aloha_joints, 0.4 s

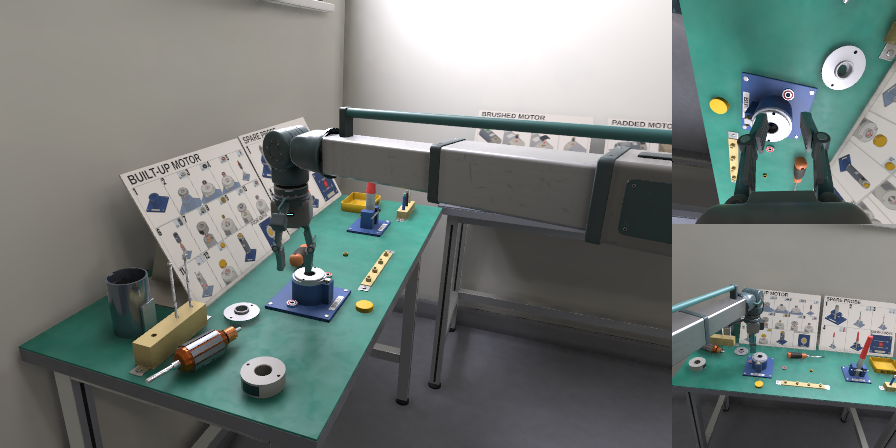R joints 19 88 181 181 -2 -89 57, 820 -271 101, -3 -3 -100, 97 24 -3, 42. Torso joints 651. Base. Camera 452 498 500, 33 -88 -35, -93 -35 2
[0.329, 1.531, 0.181, 0.181, -0.036, -1.549, 0.997, 0.44, 0.651, 0.000, 0.000, 0.000]

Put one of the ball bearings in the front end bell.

[0.329, 1.525, 0.180, 0.180, -0.013, -1.533, 1.344, 0.44, 0.651, 0.000, 0.000, 0.000]
